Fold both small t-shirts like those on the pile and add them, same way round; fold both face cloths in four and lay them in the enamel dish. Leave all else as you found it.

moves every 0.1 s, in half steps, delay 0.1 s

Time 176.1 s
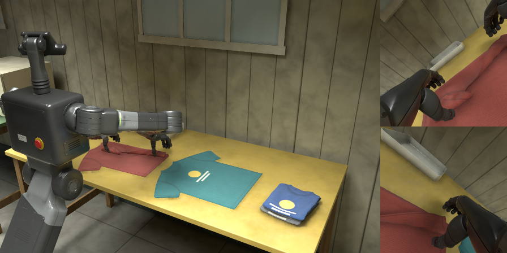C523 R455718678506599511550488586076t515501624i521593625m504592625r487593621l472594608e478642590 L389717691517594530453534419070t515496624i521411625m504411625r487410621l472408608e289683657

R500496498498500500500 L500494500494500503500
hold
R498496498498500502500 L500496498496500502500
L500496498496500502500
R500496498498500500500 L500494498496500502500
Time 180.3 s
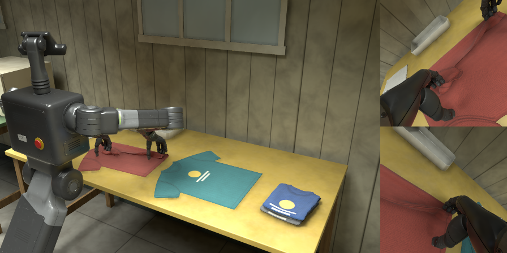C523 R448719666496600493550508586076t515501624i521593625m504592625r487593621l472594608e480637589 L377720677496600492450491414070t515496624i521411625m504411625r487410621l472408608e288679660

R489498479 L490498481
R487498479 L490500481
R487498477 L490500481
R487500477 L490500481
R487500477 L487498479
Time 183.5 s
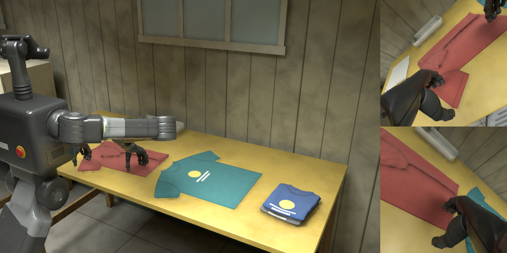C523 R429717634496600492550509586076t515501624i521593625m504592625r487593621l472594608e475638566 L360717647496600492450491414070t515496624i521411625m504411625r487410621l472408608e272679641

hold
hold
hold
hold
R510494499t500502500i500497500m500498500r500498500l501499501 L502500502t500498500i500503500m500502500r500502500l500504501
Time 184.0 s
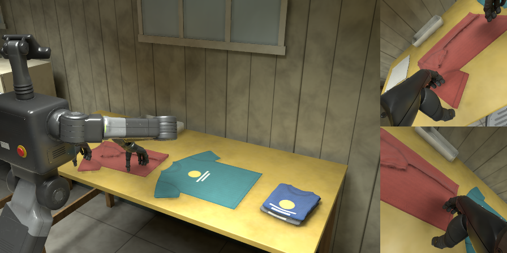C523 R428716632496600492550509586076t515501624i521593625m504592625r487593621l472594608e475638566 L360717646496600492450491414070t515496624i521411625m504411625r487410621l472408608e272679641

R520488495502500500500t500507500i500492500m500492500r500492500l501493502 L502502500502500500500t500493500i500509500m500507500r500508500l500510501
R527482492504500498500t500512500i500487500m500488500r500488500l500488502 L504502498504500498500t500488500i500513500m500512500r500512500l500507501
R533480492t500512500i500487500m500488500r500488500l500489500 L504504498504500498500t500496500i500503500m500501500r500507500l500504500
R537478491504500498500t500510500i500494500m500495500r500495500 L504504498504500498500t501483498i500509499m500504499r500505500l500504500
R539476491t500503500i500496500m500496500r500496500l500500499 L504504499504500498500t500498500i500503500m500504500r500503500
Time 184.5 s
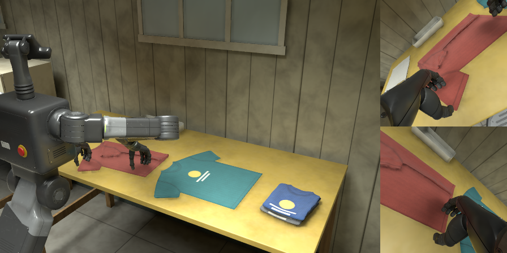C523 R435713631497600494550507586051t515513624i521579625m504579625r487580621l473580610e478635560 L360718646497600494450494414053t515487624i521420625m504418625r487420621l473417609e272680640

R541474489504500498500t500502500l499500500 L506504499506500497500t500498500m500505500
R543472490t500505499i500496500l500499500 L506504501506500497500t500498500i500501500m500501500
R543474490504500498500t500501500i500499500 L504504499504500498500t500501500i500499500m500501500
R541476491504500498500t500506499i500497500m500498500 L504506499504500498500
R537476491504498499500t500499500i500501500m500499500 L504506499504500499500
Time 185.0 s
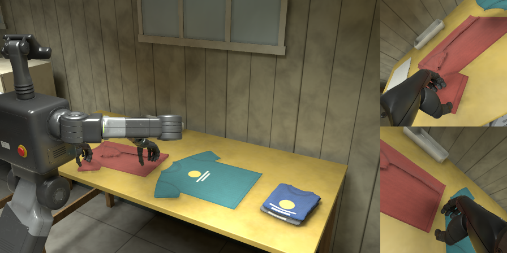C523 R446707629499600497550503586043t515518624i521575625m504577625r487578622l473579609e481631549 L362719647499600498450498413042t516481624i521424625m504423625r487423621l472421609e272681639

R535478491504498499500 L504504499504500499500
R529482492 L502502500504500498500
R524484495502500498500 L502502500504500498500
R514490496
hold
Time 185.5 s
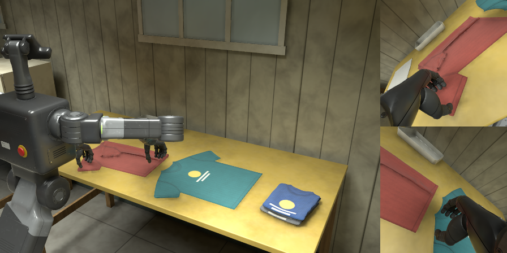C523 R454702627500600500549500587043t515518624i521576625m504576625r487578622l473579609e482628542 L363720647501600501450501413044t515482624i521424625m504423625r488423621l472421609e272682638

hold
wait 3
R498500502
hold
hold
hold
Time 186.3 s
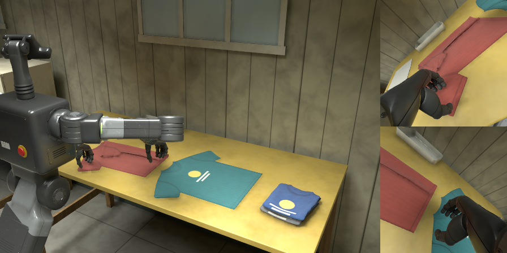C523 R454703628500600500549500587043t515518624i521576625m504576625r487578622l473579609e482628543 L363720647501600501450501413044t515482624i521424625m504423625r487423621l472421609e272682638

R498498498500502502500
R492500499501502506500
R480504499502504514500
R466508498503508524500e500500500
R451508496502512534500
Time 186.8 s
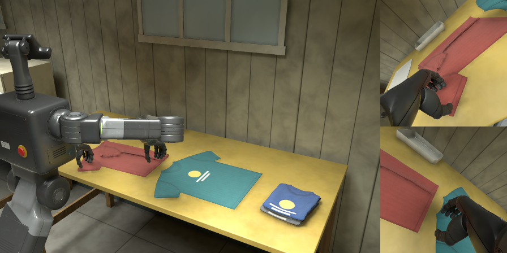C523 R450704627491600501552504585043t515518624i521576625m504576625r487578622l473579609e482629542 L363720647501600501450502413044t515482624i521424625m504423625r487423621l472421609e272682638

R439506496502518546500
R427506495501522556500e499508496
R417498497500528566500e499506496
R409488500500534577500e501510490
R405476502497542585500e500514488
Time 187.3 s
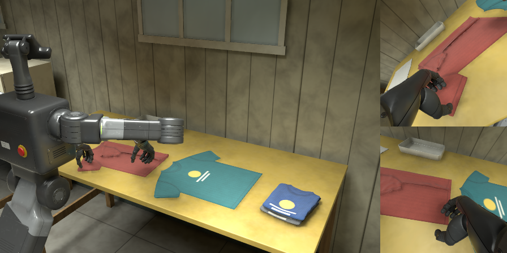C523 R429703627443582509560533573043t515518624i521576625m504576625r487577622l473579609e482631541 L363720647501600501450501413044t515482624i521424625m504423625r488423621l472421609e272682638

R408462506492548594500e500512488
R417448511487554602500e498514488
R428432519484560609500e500516484
R447424525479564616500e498520484
R470420532473570622500e498518484
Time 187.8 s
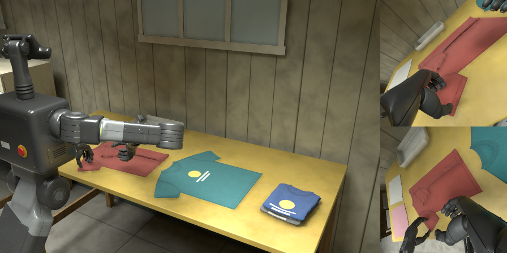C523 R407687632411512543531586540043t515518624i521576625m504576625r487577621l473579609e482635538 L363720647501600501450501413044t515482624i521424625m504423625r487423621l472421609e272682638

R501420538468574627500e498514484
R527428541464574632500e498516482
R553442540462574632500e496518484
R569458537462574632500e496518486
R583476532462574632500e496518488
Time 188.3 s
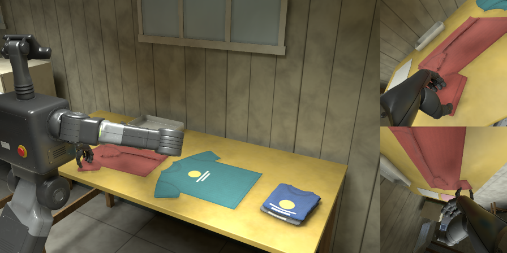C523 R419669644480463591442579520043t515518624i521576625m504576625r487577621l473579609e481639534 L363720647501600501450502413044t515482624i521424625m504423625r487423621l472421609e272681638

R584494526466570629500e497518494
R579506518469564623500e496516501
R568518511473560618500e497514504
R559528503474560614500
R549540492474560610500
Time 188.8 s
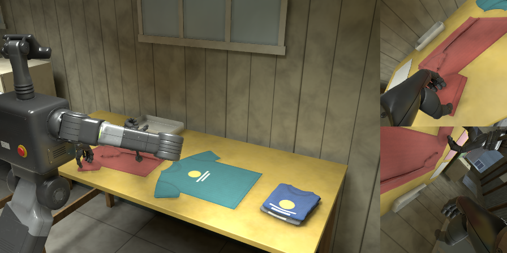C523 R441673647553512584416501554043t515518624i521576625m504576625r487577621l473579609e480643534 L363720647501600501450502413044t515482624i521424625m504423625r488423621l472421609e272681638

R538548483475560604500e499512506
R529552476476560598500e497510510
R519554471477558590500e497510508
R510554464478558583500e497512504
R501550460477556574500e499510504
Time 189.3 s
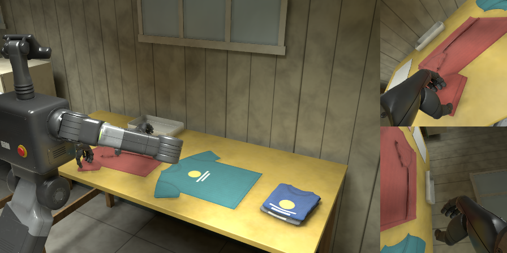C523 R448689639550574545473465589043t515518624i521576625m504576625r487577621l473579609e479646535 L363720647501600501450502413044t515482624i521424625m504423625r487423621l472421609e272681638

R495546458478552565500e497510506
R491540459479550557500e497510506
R488536457478546551500e497508504
R485530460479542543500e499506504
R485526464482536535500
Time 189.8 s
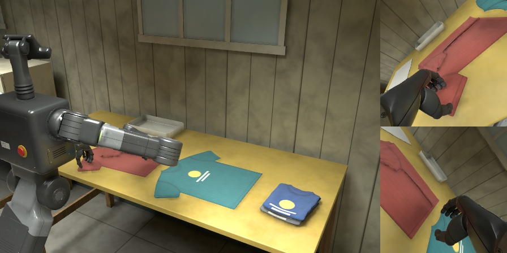C523 R445701627518598513528482594043t515518624i521576625m504576625r487577621l473579609e479648536 L363720647501600501450502413044t515482624i521424625m504423625r488423621l472421609e272682638

R484520470485530528500
R487514474487524522500
R489510479488520516500
R492506485491514511500
R495504493
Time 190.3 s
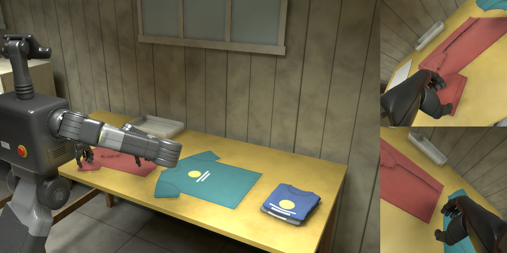C523 R441705621501600501549499587043t515518624i521576625m504576625r487577621l473579609e478650537 L363720647501600501450502413044t515482624i521424625m504423625r488423621l472421609e272682638

R498500496498502502500
hold
hold
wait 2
L500502500
L500504500
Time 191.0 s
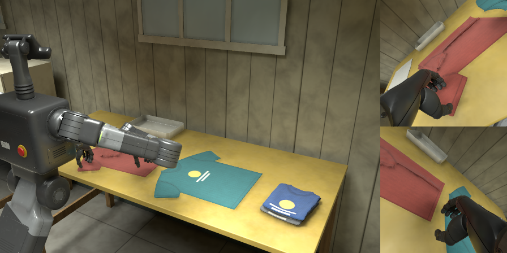C523 R441705620500600500550500587043t515518624i521576625m504576625r487577621l473579609e478650537 L363720647501600501450502413044t515482624i521424625m504423625r487423621l472421609e272682638

L500508500
L500508500
L498510500498500500500
L498510500
L498508500
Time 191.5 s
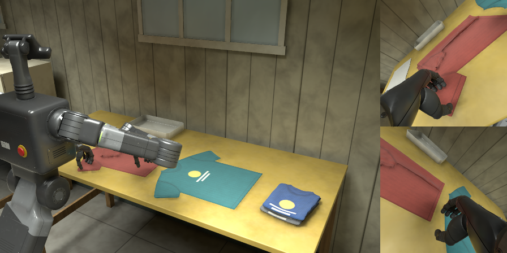C523 R441705620500600500550500587043t515518624i521576625m504576625r487577621l473579609e478650537 L363723647500600501450501413044t515483624i521424625m504423625r487423621l472421609e272682638

L500506500
hold
Lt500498500i500502500m500502500r500503500l500502500
L500500502t500495500i500504500m500505500r500505500l500504500
L502500504r500505500
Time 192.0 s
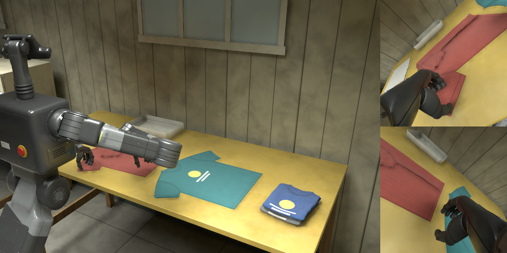C523 R441705620500600500550500587043t515518624i521576625m504576625r487577621l473579609e478650537 L363724647501600501450501413041t515481624i521425625m504425625r488426621l472423609e272682637

L503500506t500496500i500503500m500505500r500505500l500504500
L503498506t500496500i500503500m500505500r500505500l500504500
L503498506i500503500r500505500l500504500
L503500506t500496500i500503501m500505500r500505500l500505500
L503500506t500496500i500503501m500505500r500505500l500505500
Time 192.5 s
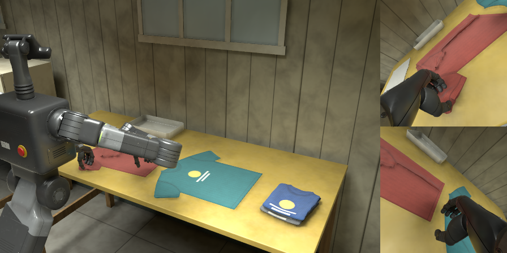C523 R441705620500600500550500587043t515518624i521576625m504576625r487577621l473579609e478650537 L364724648500600501450501413029t515475624i521430625m504432625r488434621l472429609e273682638

L503498506t500496500i500504500m500505500r500505500l500505500
L503500506t500496500i500505500m500505500r500505500l500506500
L503500506t500496500i500505500m500505500r500505500l500506500
L503498506t500496500i500505500m500505500r500505500l500506500
L503500506t500496500i500505500m500505500r500505500l500506500
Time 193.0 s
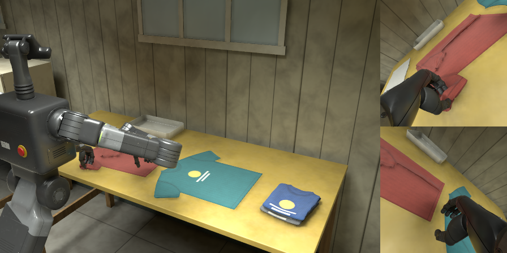C523 R441705620500600500550500587043t515518624i521576625m504576625r487577621l473579609e478650537 L365724649500600501450501413016t516470624i521437625m504440625r488442622l472438609e273682638

L503500506t499495500i500505500m500505500r500505500l500506500
Lt499495500i500505500m500505500r500505500l501506500
L501500504t500495500i500506500m500505500r500505500l501506500
L501500506t500495500i500506500m500505500r500505500l500506500
L503500506t500495500i500506500m500505500r500505500l500505500
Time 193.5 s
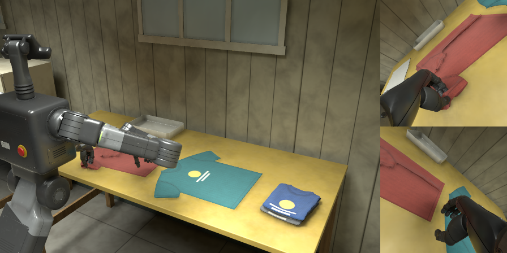C523 R441705620500600500550500587043t515518624i521576625m504576625r487577621l473579609e478650537 L365724651501600501450501413002t515463625i521445626m504447626r487449622l472448610e274682639

L503500506t500494500i500507499m500506500
Lt500493499i500507498
Lt501488497i500507498m500503499
Lt503471488i498515493m500507495
Lt506458478i497523489m501511493
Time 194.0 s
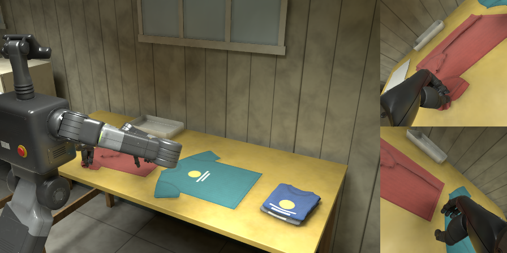C523 R441705620500600500550500587043t515518624i521576625m504576625r487577621l473579609e478650537 L366724651501600501450501413000t515463626i523451625m504451626r487453622l472451610e274682639

Lt507453472i495524487m502513492
Lt506454473i493521489
Li496523487m503513493
Li496524487
hold
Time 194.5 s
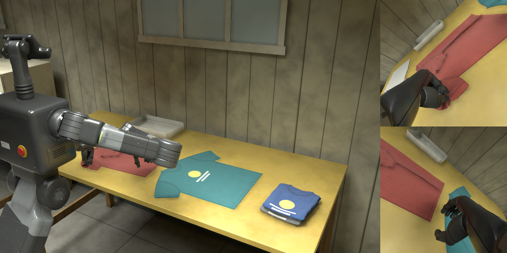C523 R441705620500600500550500587043t515518624i521576625m504576625r487577621l473579609e478650537 L366724651501600501450501413000t514460625i522450625m503450626r487453622l472451610e274682639

hold
Rt500494500i500506500m500506500r500505500l500506500 L500486502498498502500
R498500502t500493500 L501474504496498502500
R498502502m500505500 L505466507494498503500
R496502502 L505466511494498503500
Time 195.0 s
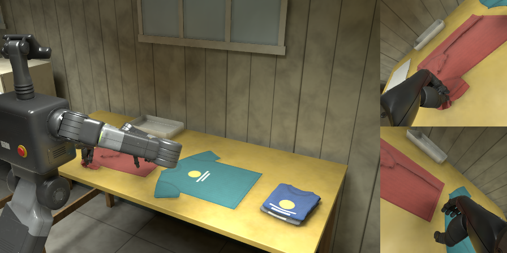C523 R440705620500600500550500587055t515512624i521582625m504581625r487582621l473584609e478650537 L366720652499600498451498413000t514460625i522450625m503450626r487453622l472451610e276681641

R496502502500498500500 L506466513494500503500e517486524
R496502502 L508466517494500503500
R496504502 L509466521494498503500
R496504502500498500500 L511468523494498503500
R496504502 L511472525494498503500
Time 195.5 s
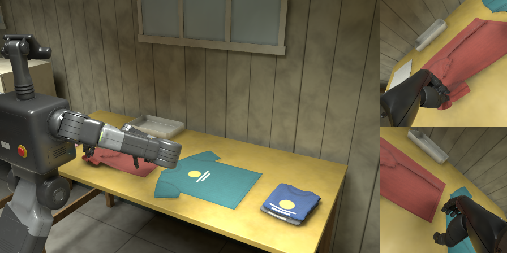C523 R440706621500600500549500587056t515511624i521582625m504582625r487582621l473584609e478650538 L368712656497600494452493413000t514460625i522450625m503450626r487453622l472451610e279679645

R495502505 L512474527495498505500
R495504505500498500500 L512476529495498505500
R494504503 L514478530494498503500
R494504503500498500500 L514480532494498503500m502515492
R494504503 L515482534494500503500
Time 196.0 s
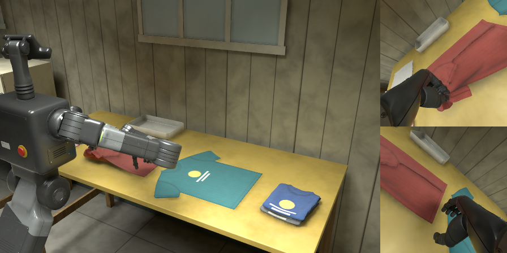C523 R439707622500600500547500588056t515511624i521582625m504582625r487582621l473584609e477652539 L372706664493599488454486412000t514460625i522450626m503450626r487453622l472451610e287676650

R494504503500498500500 L515486534494500503500
R494504503 L516490534496498502500
R494504503502498500500 L517492536496498502500
R494504503502498500500 L517494536494498503500
R494504503500498500500 L515498534494498501500
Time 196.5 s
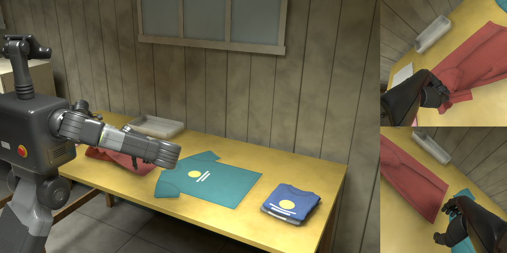C523 R438709623500600500546500589056t515511624i521582625m504582625r487582621l473584609e477653540 L376704673491598483455481413000t514460625i522450626m503450626r487453622l472451610e293674654

R494504503500498500500 L514502532496498501500
R494504503500498500500 L512506533496498502500
R496502502500498500500 L512508533494498503500
R496502502500498500500 L514510530494498503500
R496502502 L513514526494498503500
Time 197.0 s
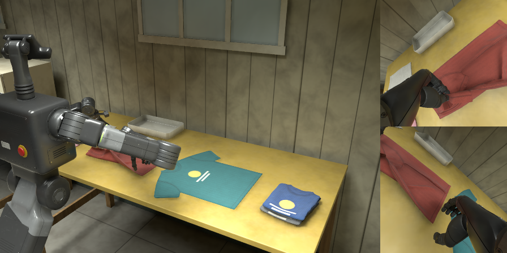C523 R437710624500600500544500590056t515511624i521582625m504582625r487582621l473584609e476653541 L380706681489597478457475413000t514460625i522450626m503450626r487453622l472451610e299672656

R494502503500498500500 L511516525496498502500
R494502503 L509518523496500502500
R494502503500498500500 L507520519496498502500
R496502501 L506522517496498501500
R496502501 L506524513494498501500
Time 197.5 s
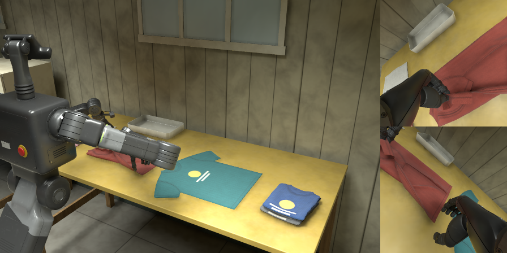C523 R436711625500600500543500590056t515511624i521582625m504582625r487582621l473584609e476654542 L382711687487596474459471414000t514460625i522450626m503450626r487453622l472451610e304672656

R496502501 L503526510494498503500
R496500501500498500500 L501528508496498502500e510498501
R496500501 L501528504496500502500
L500516502
L500506498
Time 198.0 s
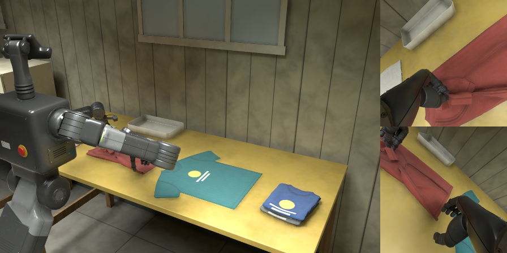C523 R435712625500600500542500591056t515511624i521582625m504582625r487582621l473584609e476655542 L383718689485594469460466415000t514460625i522450626m503450626r487453622l472451610e306672656

L498498498
L498498498500498500500
hold
hold
hold
hold
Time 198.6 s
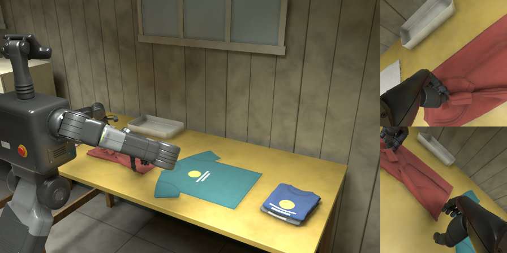C523 R435712625500600500542500591056t515511624i521582625m504582625r487582621l473584609e476655542 L383718689485594469461466415000t514460625i522450626m503450626r487453622l472451610e306672656

hold
R497498504502504498500t500504500i500497500m500497500r500497500l500496500
R493498511502510498500t500506500i500495500m500495500r500495500l500494500e495504523
R490500515500514500500i500495500r500495500
R490500517500516500500t500504500i500495500m500495500r500495500l500495500
R488502518500516500500t500504500i500496500m500496500r500496500
R488504518500516500500t500502500i500499500m499500500
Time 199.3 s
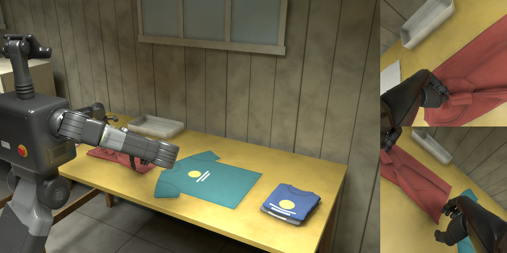C523 R434713629500600500551500586044t515517624i521576625m504576625r487576622l473577609e474657549 L383718689485594469461466415000t514460625i522450626m503450626r487453622l472451610e306672656

R490506517500516500500t501515498i500493499m500497500
R492506515500516500500t500499500i500499500m500500501
R494508513500514500500t501509498i500494499m500496499
R493510511500512500500t499494501i500502501m500499500
R497514506500508500500
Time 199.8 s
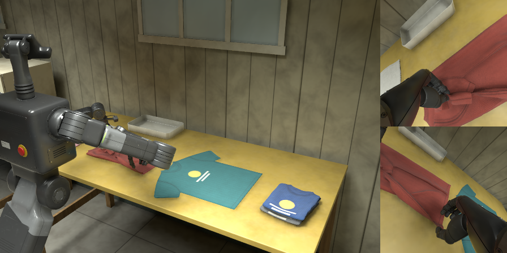C523 R432715633500600500562500578031t516526623i521570625m504573625r487574622l473576609e470662555 L383718689485594469461466415000t514460625i522450626m503450626r487453622l472451610e306672656

R497516504500506498500m500501501
R498520502500506498500m500501500
R498522502502504500500
R500522500
R500520498500502500500
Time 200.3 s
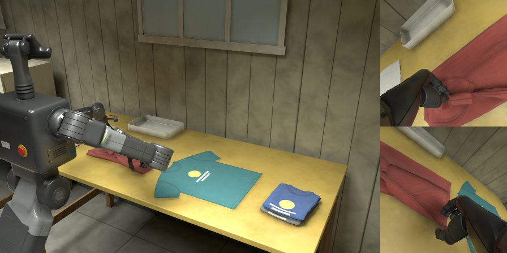C523 R431720634500600500566500575038t515520624i521573626m504573625r487574622l473576609e468665556 L383718689485594469461466415000t514460625i522450626m503450626r487453622l472451610e306672656

R498510498
hold
hold
Rt500503500i500496500m500498500r500497500l500497500
Rt500505500i500494500m500495500r500495500l500495500
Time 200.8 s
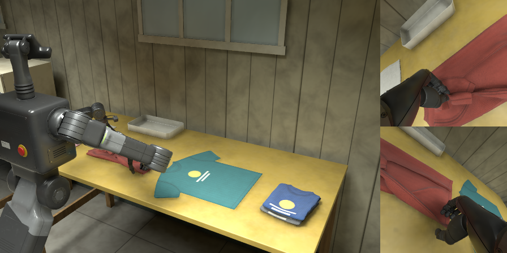C523 R431722634500600500567500574037t515520624i521572626m504573625r487573622l473575609e467666556 L383718689485594469461466415000t514460625i522450626m503450626r487453622l472451610e306672656

Rt500505500i500494500r500495500l500495500
Rt500504500i500493500m500495500r500495500l500495500
Rt500504500i500494500m500495500r500495500l500495500
Rt500504500i500493499m500495500r500495500l500495500
Rt500504500i500493499m500495500r500495500l500495500
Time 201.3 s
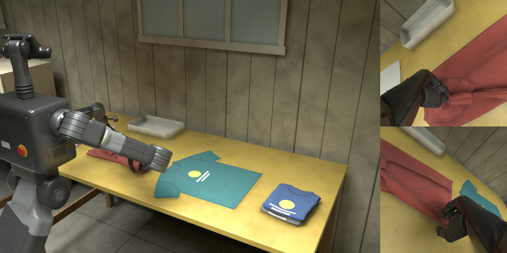C523 R431722634500600500567500574021t515527624i521561626m504565625r487565622l472567609e467666556 L383718689485594469461466415000t514460625i522450626m503450626r487453622l472451610e306672656

Rt500504500i500494500m500495500r500495500l500495500
Rt500504500i500496500m500495500r500495500l500495500
Rt500504500i500495500m500495500r500495500l500495500
Rt500505500i500495500m500495500r500495500l500495500
Rt500505500i500495500m500495500r500495500l500495500
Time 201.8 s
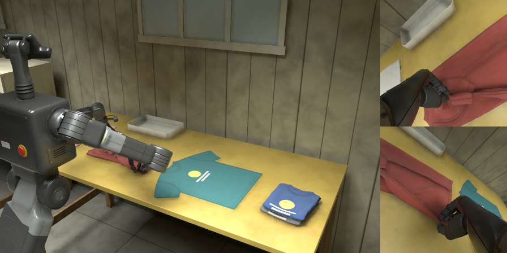C523 R431722634500600500567500574007t515534624i521553626m504557625r487557622l472559609e467666556 L383718689485594469461466415000t514460625i522450626m503450626r487453622l472451610e306672656

Rt500505500i500495499m500495500r500495500l500495500
Rt500505500i500495499m500495500r500495500l500495500
Rt500506500m500495500r500494500l501495500
Rt500507500m500495500r500494500l501495500
Rt500508499m500495500
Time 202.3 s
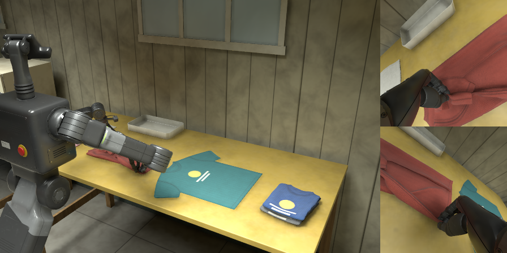C523 R431722634500600500567500574000t514538626i522551626m504550626r487549622l472551609e467666556 L383718689485594469461466415000t514459625i522450626m503450626r487453622l472451610e306672656

Rt502519493i498489496m500495498
Rt505535483i497480491m501491494
Rt507546473i496473486m502487492
Rt507545473i497474486
hold
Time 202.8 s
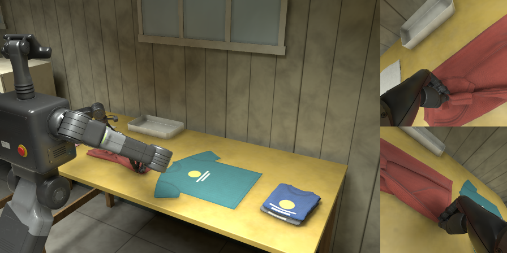C523 R431722634500600500567500574000t514542625i522549625m502549625r487547622l473549609e467666556 L383718689485594469461466415000t514459625i522450626m503450626r487453622l472451610e306672656

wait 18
R500498498
hold
hold
hold
hold
hold
hold
hold
hold
hold
hold
R500492500496498502500
R502486502495494507500
R505482505493494507500
R507482507491494507500
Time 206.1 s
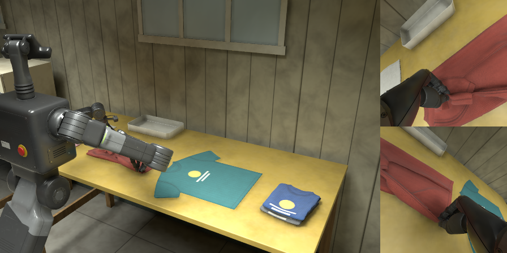C523 R432720635497600497565505576000t514542624i522550626m502549625r487547622l473549609e468664556 L383718689485594469461466415000t514459625i522450626m503450626r487453622l472451610e306672656

R507484509491492507500e509478511
R509484511491492507500
R512484515491494507500
R512486517491494507500
R512488519491492507500
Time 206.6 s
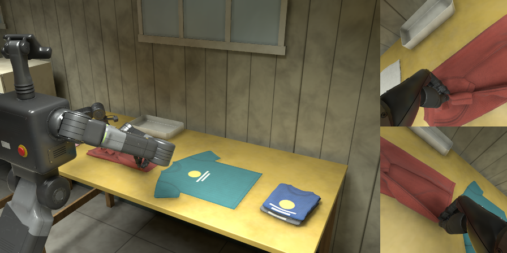C523 R435717638491599488559515579000t514542624i522550626m502549625r487547622l473549609e470659559 L383718689485594469461466415000t514459625i522450626m503450626r487453622l472451610e306672656

R514488518491492507500
R517490520491494505500
R517492520493494505500
R515496520493494505500
R517498520491492507500
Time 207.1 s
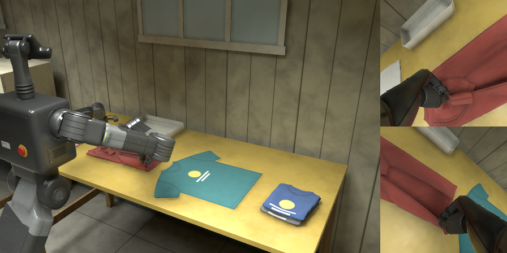C523 R439715643487597479553525581000t514543624i522550626m502549626r487547622l473549609e470656563 L383718689485594469461466415000t514459625i522450626m503450626r487453622l472451610e306672656

R517500520491492505500
R517500520491494505500
R512502519491494505500
R512504519491494505500
R512506517493492505500
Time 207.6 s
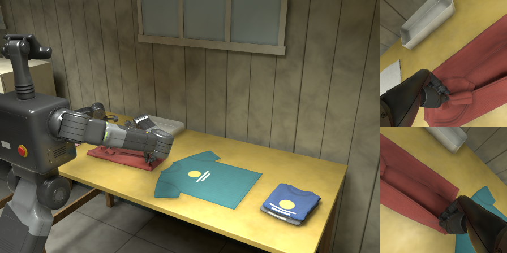C523 R443716648483594469546535581000t514543624i522550626m502549626r487547622l473549609e468655568 L383718689485594469461466415000t514459625i522450626m503450626r487453622l472451610e306672656

R510508513493492505500
R509510509491494505500
R505512509491494505500
R505512507491494505500
R502510504490494503500
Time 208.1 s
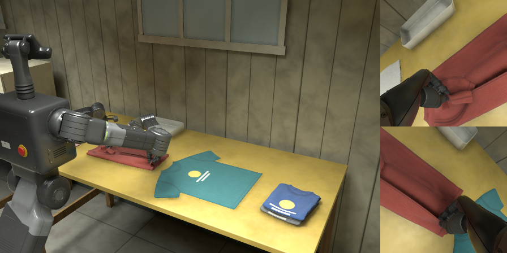C523 R445720651480590461539544581000t514543624i522550626m502549626r487547622l473549609e465655574 L383718689485594469461466415000t514459625i522450626m503450626r487453622l472451610e306672656

R500506500494496501500
R498502498498498500500
hold
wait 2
R502498502
R503496506e499492508
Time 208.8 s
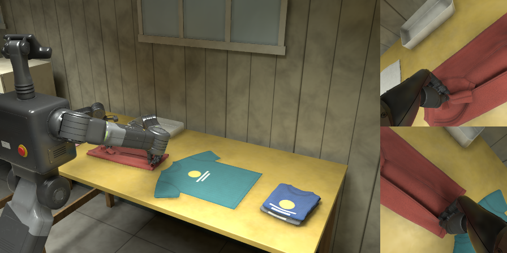C523 R445721651480589458538547580000t514543624i522550626m502549626r487547622l473549609e464656575 L383718689485594469461466415000t514459625i522450626m503450626r487453622l472451610e306672656

R503496510
R503496510
R505498507
R503496506t507540475i496474486m503488493r500501500 Lt507457475m502514492
R502498504t505527486i498486493m502497496r500508501l498506501 L498494498502500498500t504473487i498510495m501501497r499489502l497490502
